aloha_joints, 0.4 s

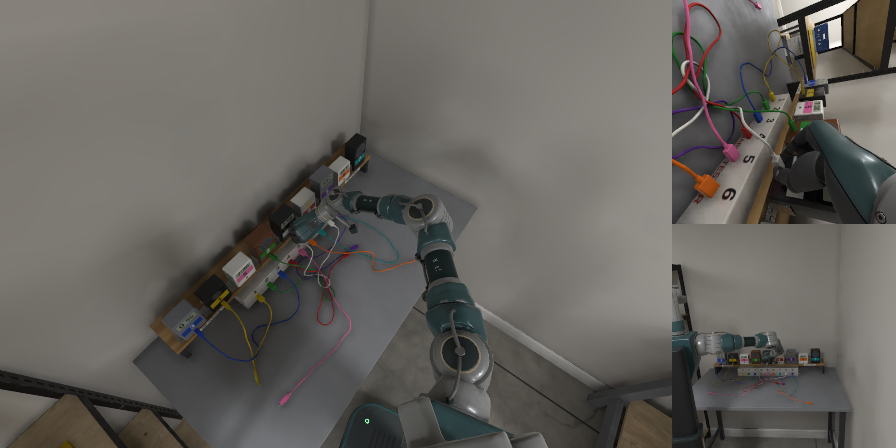R joints 72 70 -107 58 -9 46 30, 575 -484 124, 60 -7 -80, 21 98 6, 0, tips 16 38 124, 15 61 126, 7 45 63, -10 43 56, -22 42 51. Torso joints 814. Base. Camera 218 24 1119, 21 -51 -83, -92 -39 0
[1.259, 1.222, -1.864, 1.007, -0.154, 0.809, 0.531, 0.00, 0.016, 0.038, 0.124, 0.015, 0.061, 0.126, 0.007, 0.045, 0.063, -0.010, 0.043, 0.056, -0.022, 0.042, 0.051, 0.814, 0.000, 0.000, 0.000]

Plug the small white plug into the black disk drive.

[1.279, 1.209, -1.876, 1.000, -0.190, 0.801, 0.550, 0.00, 0.016, 0.047, 0.121, 0.017, 0.051, 0.123, 0.007, 0.044, 0.063, -0.010, 0.043, 0.055, -0.021, 0.042, 0.051, 0.814, 0.000, 0.000, 0.000]
